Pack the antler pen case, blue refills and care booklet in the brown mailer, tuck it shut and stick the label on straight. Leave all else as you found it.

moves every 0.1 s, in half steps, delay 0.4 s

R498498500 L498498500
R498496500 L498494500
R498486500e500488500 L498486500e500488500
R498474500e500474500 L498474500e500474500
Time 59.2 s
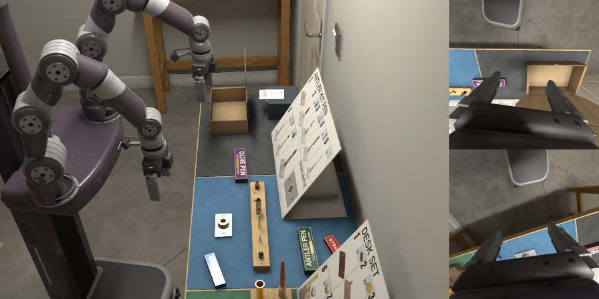C540 R440760525500600500517500598094e395650518 L470741617499600500518500598094e411649610

R498462500e502462500 L496462499e500462500
R498454500e498456500 L496452499e498456500
R496444499e492452498 L498444500e496454499
R496448499e494454499 L498448500e498456500
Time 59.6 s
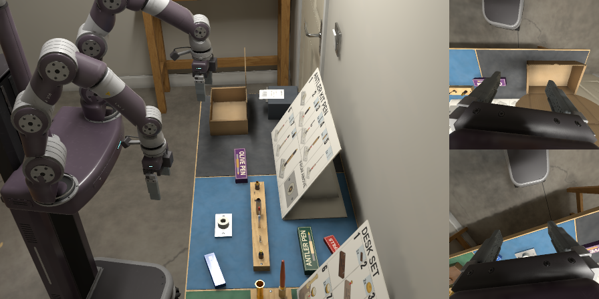C540 R440758525500600500517500598094e395649518 L471739617499600500518500598094e411648610

R498456500e500458500 L498454500e500458500
R498460500e502460500 L496458499e500458500
R498456500e500458500 L498458500e500458500
R498456500e498456500 L498456500e500458500
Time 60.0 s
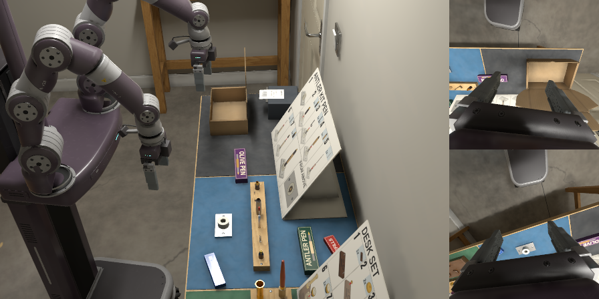C540 R440746525500600500517500598094e393638518 L470727617499600500518500598094e410637610

R496460499e502458500 L498458500e500458500
R496460499e502458500 L496458499e500458500
R498454500e498458500 L498454500e500458500
R498454500e498458500 L498456500e500458500
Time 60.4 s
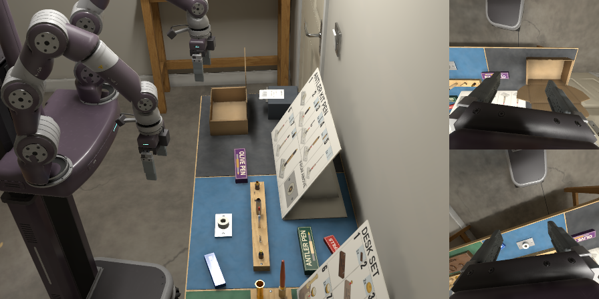C540 R440739525500600500517500598094e394631518 L470720617499600500518500598094e410630610

R498460500e502460500 L496460499e500458500
R498458500e502458500 L496458499e500458500
R498456500e500458500 L498456498e500458500
R498458500e500458500 L498456498e500458500
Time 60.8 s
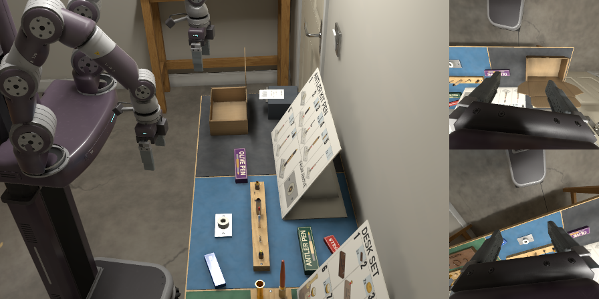C540 R440730525500600500517500598094e393622518 L471710617499600500518500598094e410621610

R498464500e504460501 L498462500e502460500
R496474499e510466500 L498474500e506464501
R496486499e506480501 L498486500
hold
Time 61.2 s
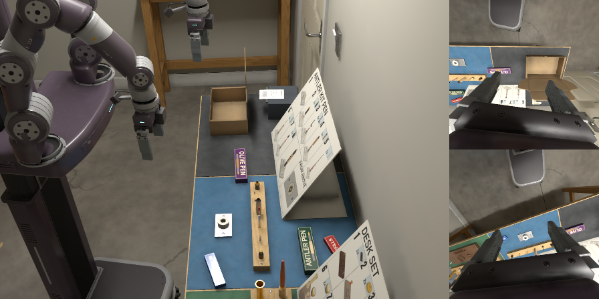C540 R440721525500600500517500598094e394613518 L470702617499600500518500598094e410612610

hold
hold
hold
hold
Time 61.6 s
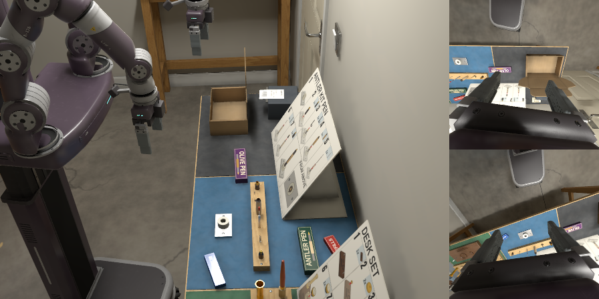C540 R440717525500600500517500598094e395607518 L471698617499600500518500598094e411605610

B503497498
B509492492
B518484485
B526476478
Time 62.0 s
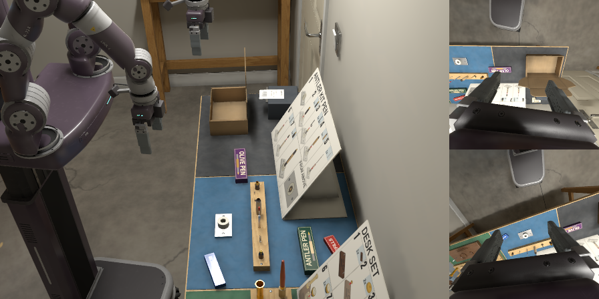C540 R440717525500600500517500598094e395607518 L470697617499600500518500598094e411605610

R507502487 B534468471
B539462466
B544458462
B547455460
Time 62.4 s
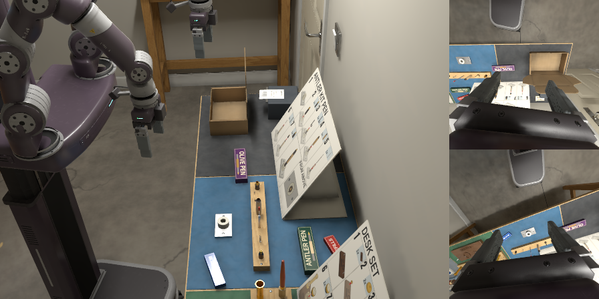C540 R442716518501600499520501598094e397607513 L475697610500600499521501598094e415605605

B548453458
B548453458
B547455459
B544458462
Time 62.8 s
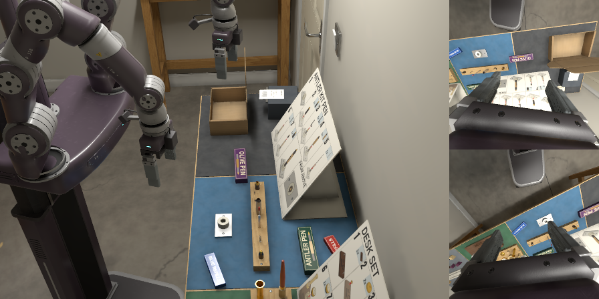C540 R452717489500600500530500595094e404607492 L494697576499600500531500595094e431605581

B539463466
B533469471
B526475477
B519483484
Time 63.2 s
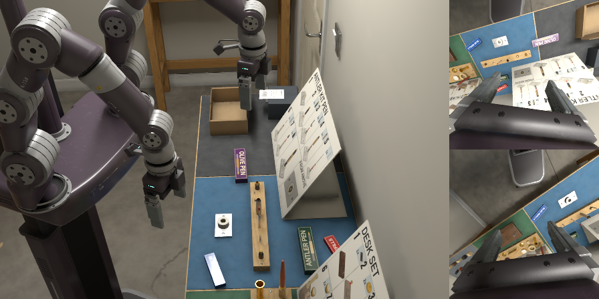C540 R458717455500600500542500591094e411607463 L511697536499600500543500590094e449605549

B510491492
hold
hold
hold
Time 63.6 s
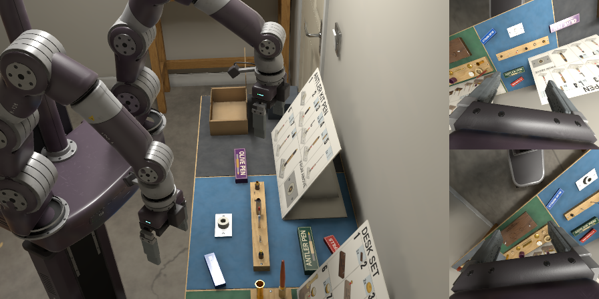C540 R459717432500600500549500587094e413607443 L518697509499600501550500587094e459605524

hold
hold
hold
hold
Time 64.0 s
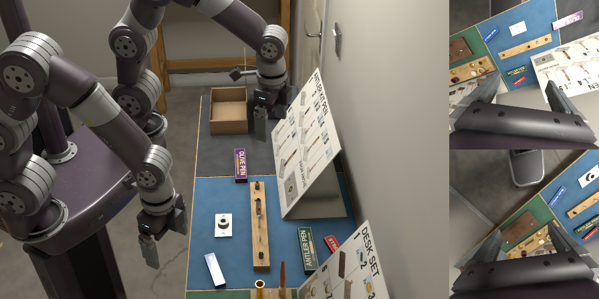C540 R459716431500600500550500587094e414607439 L518697508499600500551500586094e460605520

hold
hold
hold
L501510496500504500470
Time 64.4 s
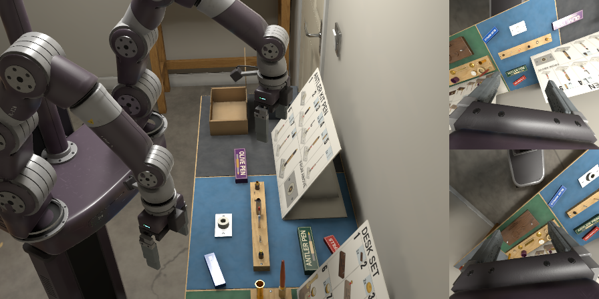C540 R459717430500600500550500587094e414607439 L519697507499600500551500586094e461605520

L507524489502512500500
L515546481504522501500
L522566476505528503500
L526578473505534503500
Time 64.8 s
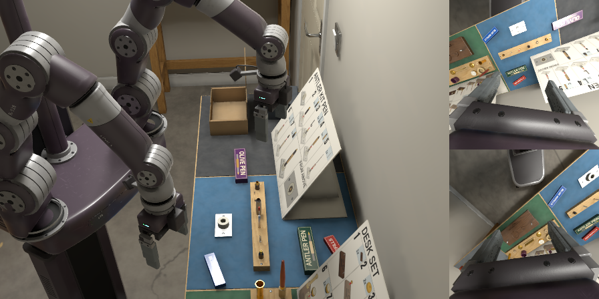C540 R459716430500600500550500587094e414607439 L519697507499600500551500586094e461605520

L527582471504536501500
L527582471504536501500
L527582471506538501500
L527582471506538501500
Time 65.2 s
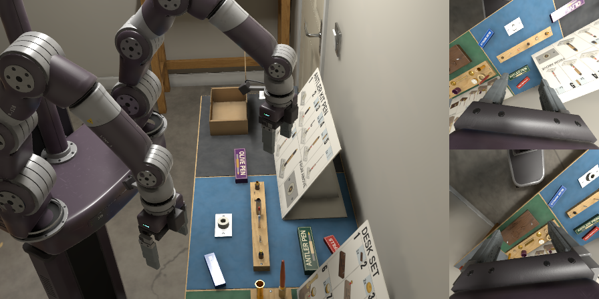C540 R459716430500600500550500587094e414607439 L524711502497600504567499574064e472611515

L527582469504538501500
L527584469504536501500
L529584472504536501500
L529584472506538501500
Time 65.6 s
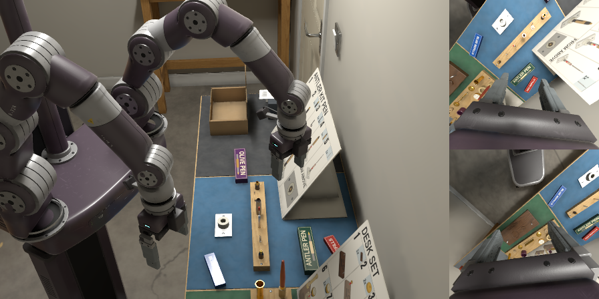C540 R459716430500600500550500587094e414607439 L529727497496600508583498556064e482620510

L527582469506538501500
L527578471504536501500
L524572475504532501500
L518554482502524498500
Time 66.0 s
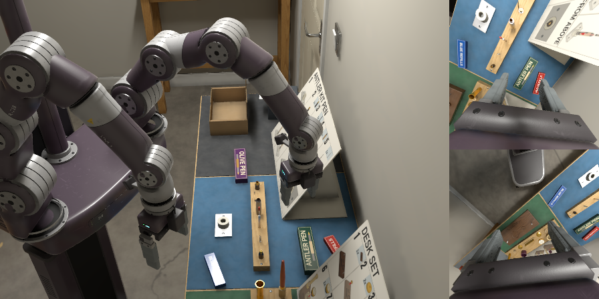C540 R459716430500600500550500587094e414607439 L536747490497599514596499528064e495638500

L511532488500516498500
L505514495
L500504498500504500500
hold
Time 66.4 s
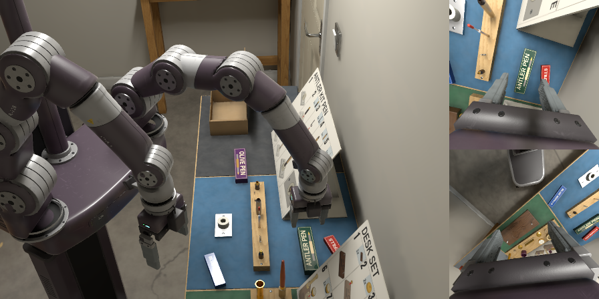C540 R459716430500600500550500587094e414607439 L541761485498598517600501508064e500651495

hold
hold
hold
hold
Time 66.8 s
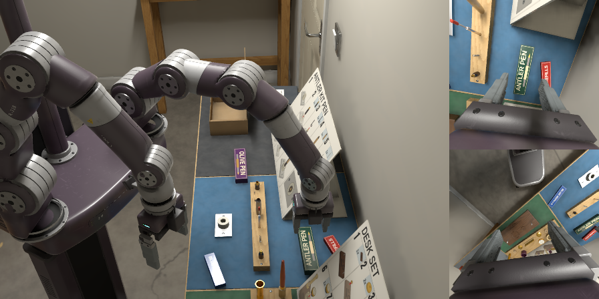C540 R459716430500600500550500587094e414607439 L543764484499598517600501502064e501655494

L496496501
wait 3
L498508502
L498522502
L497542503500498500500
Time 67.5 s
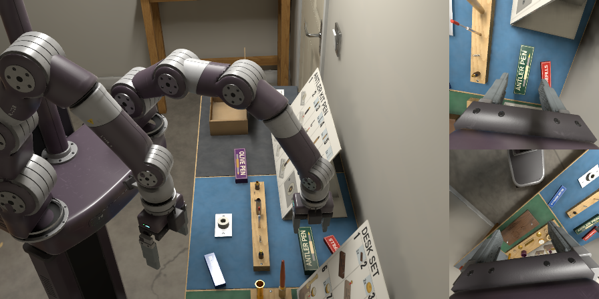C540 R459716430500600500550500587094e414607439 L542764484499598517600500502064e501655493

L497560503
L497568503
L497566503
L495554503
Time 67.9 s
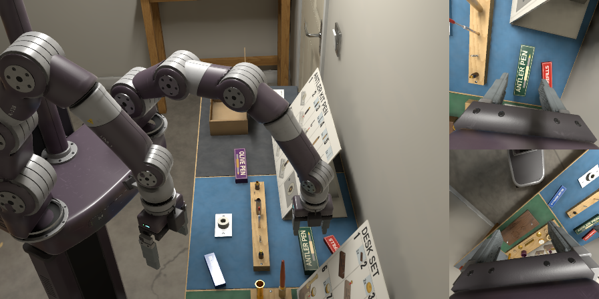C540 R459716430500600500550500587094e414607439 L542768484499598517600500502064e501657493

L496540501
L498528500
L498520500
hold
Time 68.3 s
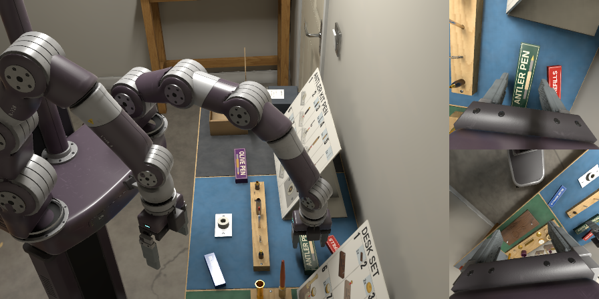C540 R459716430500600500550500587094e414607439 L542782485499598518600501503064e504669493

L498502500
hold
hold
hold
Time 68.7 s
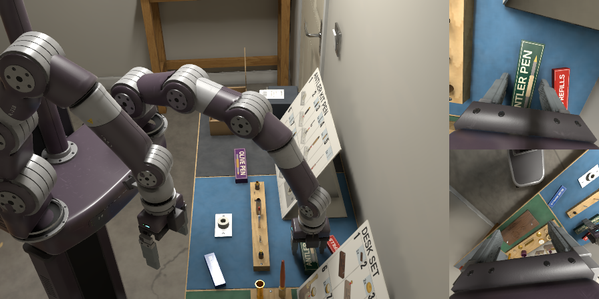C540 R459716430500600500550500587094e414607439 L542788484499598517600501503064e504676492

L498498502500500498471
hold
L498498500500500500500
hold
L498490502
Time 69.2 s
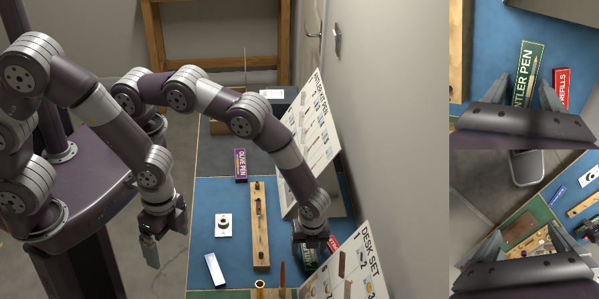C540 R459716430500600500550500587094e414607439 L542788484499598517600500503064e504676492

L498478502
L498458502
L498436500
L493420503
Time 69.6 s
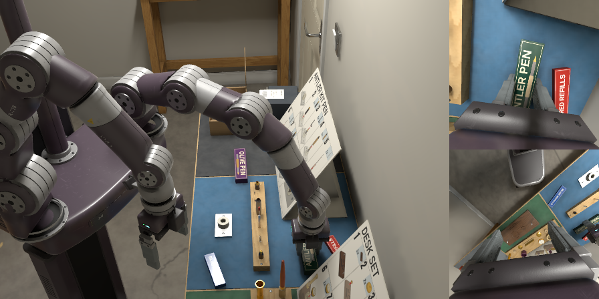C540 R459716430500600500550500587094e414607439 L542788484499598517600500503039e504676492

L486414509
L473416519
L456420531
L439426544
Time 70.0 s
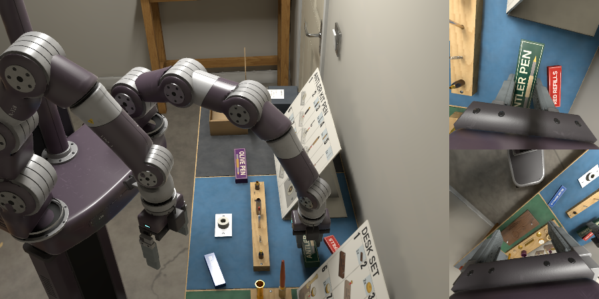C540 R459716430500600500550500587094e414607439 L542778485500599517600500503039e504668493

L425436553
L416442557502502502500
L413446559
L415448561
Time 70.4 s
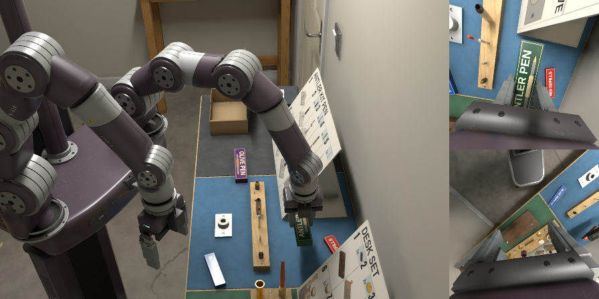C540 R459716430500600500550500587094e414607439 L535761489500599517600499502039e499650496

L416448565
L418454572
L425462580
L433472590
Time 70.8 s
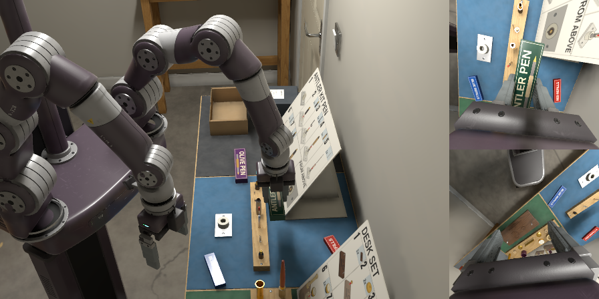C540 R459716430500600500550500587094e414607439 L518749501500599517600500501039e489633502

L441480600502500500500
L450488606
L455494609
L463500611
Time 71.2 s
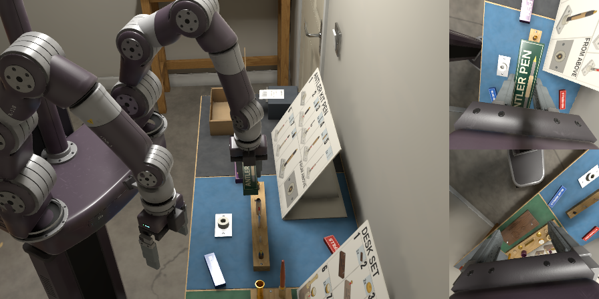C540 R459716430500600500550500587094e414607439 L501740519500599517600500501039e475618515

L469506612
L473510613504502501500
L479512614
L483514615
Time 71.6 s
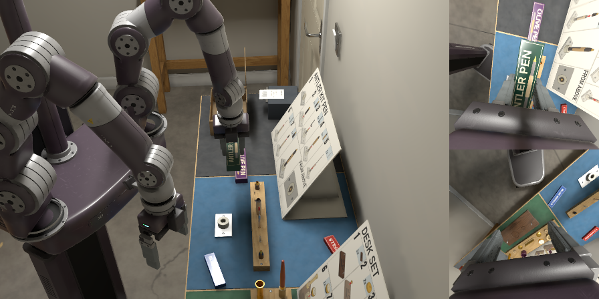C540 R459716430500600500550500587094e414607439 L492739538500599516600500501039e471616526

L485518615
L487520614
L489520612
L491522613
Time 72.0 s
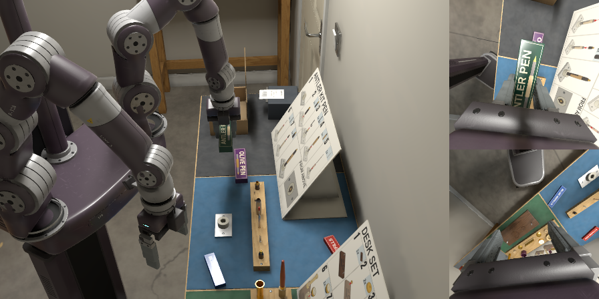C540 R459716430500600500550500587094e414607439 L487742562500599516600500500039e469618541

L493524613
L495524614
L499524615
L499528615504502501500
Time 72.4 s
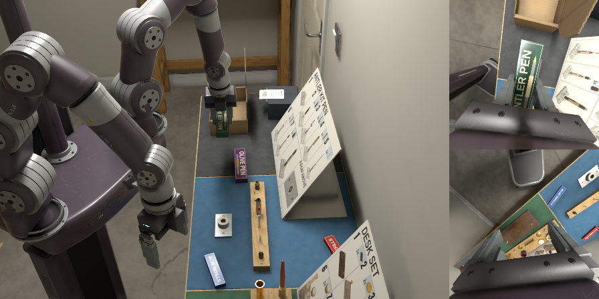C540 R459716430500600500550500587094e414607439 L484747585500599516600500500039e470623558

L499528615
L499528615
L502528613
L500528609
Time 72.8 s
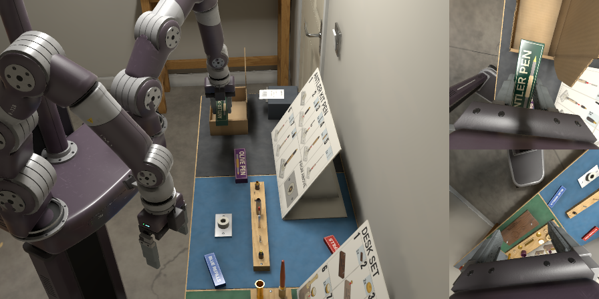C540 R459716431500600500550500587094e414607439 L484753608500599516600500500039e471629577

L500526600
L500522582502500498500
L500514553
L500506529
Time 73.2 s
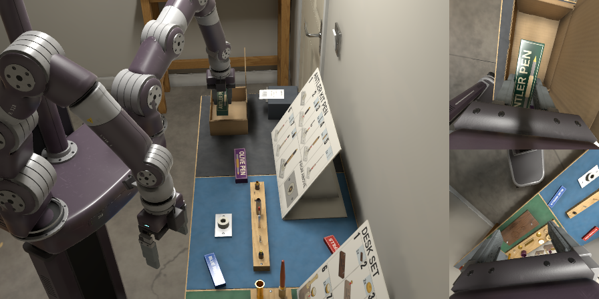C540 R459716430500600500550500587094e414607439 L484760632499599517600501499039e468641589

L499500512
hold
hold
hold
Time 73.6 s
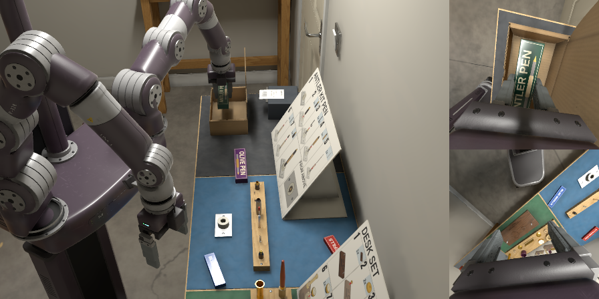C540 R459716431500600500550500587094e414607439 L484765647500599517600500499039e466653596

hold
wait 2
L501498496
hold
L498498498
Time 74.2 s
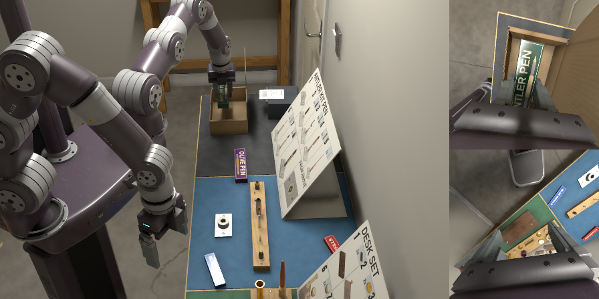C540 R459716431500600500550500587094e414607439 L484765648500598517600500499039e466655596

hold
L500498498
L505506497
L511518494
L516536493500502500500
L520552494
L513562495
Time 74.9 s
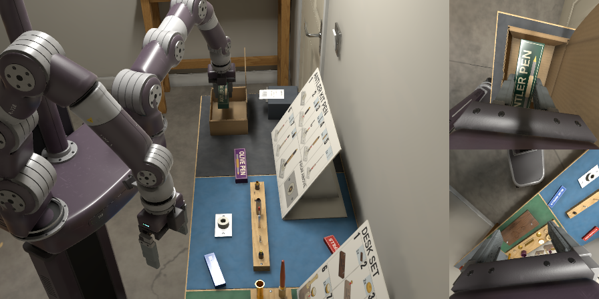C540 R459716431500600500550500587094e414607439 L484765648500598517600500499039e466655596

L505564497
L498554498
L498542498
L498530498
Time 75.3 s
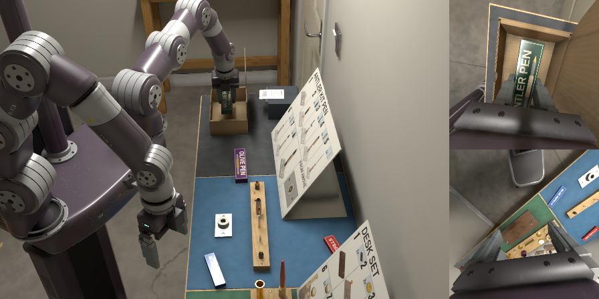C540 R459716431500600500550500587094e414607439 L488774647500599517600501498039e469665597

L498520498
hold
L498500498
hold
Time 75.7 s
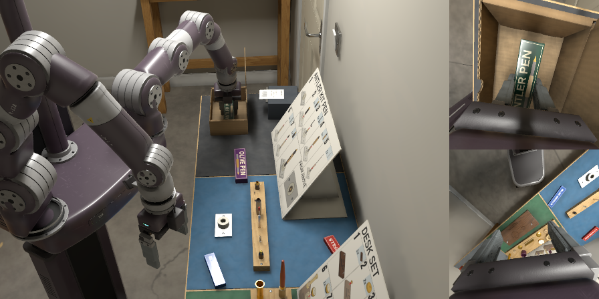C540 R459716431500600500550500587094e414607439 L488786647500599517600500498039e470674598

hold
L498500498500500500510
hold
hold
hold
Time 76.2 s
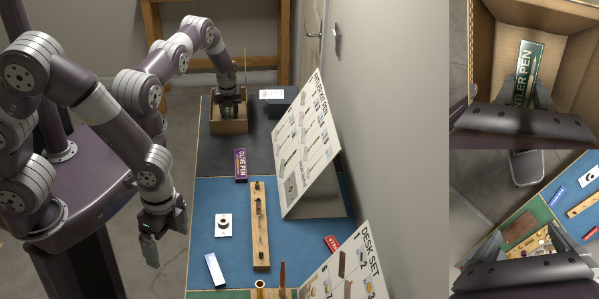C540 R459716431500600500550500587094e414607439 L488788647500599517600500498039e470675598

L498492498
L498478498
L500456500
L500432500
L492416498
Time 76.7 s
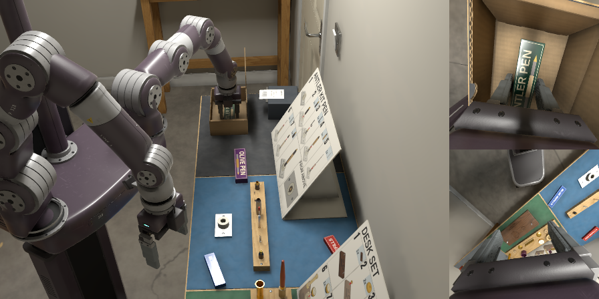C540 R459716430500600500550500587094e414607439 L488788647500599517600500498049e470675598

L484410498
L473420484498498500500
L458442458496494499500
L460466430496494501500
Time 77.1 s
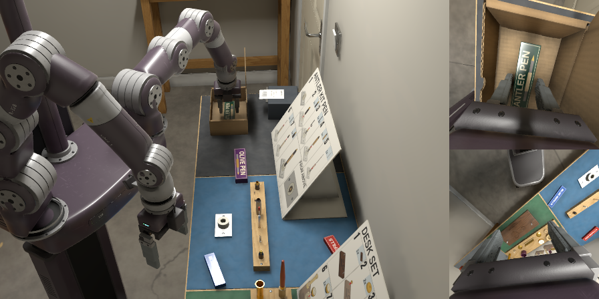C540 R459716431500600500550500587094e414607439 L488777647500598517600500498049e469663597

L477486403496494501500
L492498388496494501500
L497502383496494499500
L498502389496494499500
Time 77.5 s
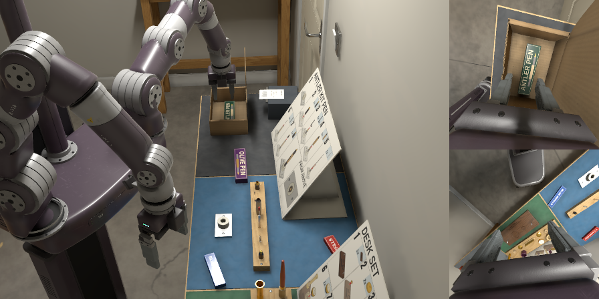C540 R459716431500600500550500587094e414607439 L482763641501599516600499501049e465647594

L497502395496494499500
L495502394496496501500
L494504388496496501500
L493504384494494499500
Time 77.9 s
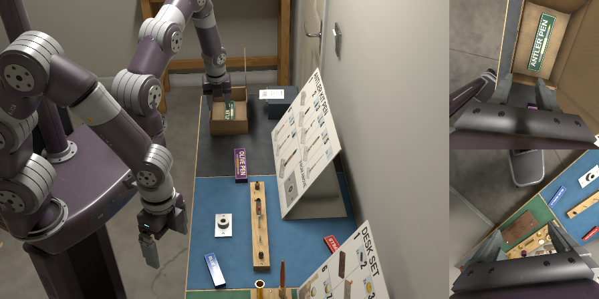C540 R459716430500600500550500587094e414607439 L480762622500599515600499504049e468641588

L493504382494494499500
L493504382496494499500
L493504382496494499500
L493502382494494499500
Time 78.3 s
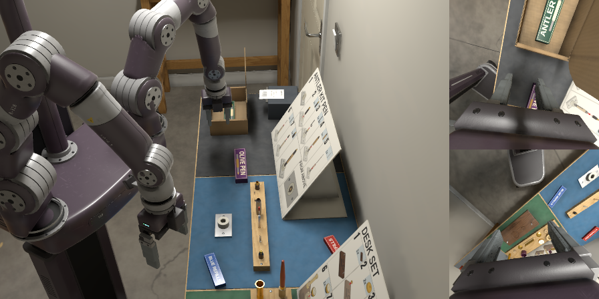C540 R459716431500600499550500587094e414607439 L480762600499599513600500508049e469638576

L493502382494494501500
L495504384494496501500
L495504384494496499500
L495502382494494499500
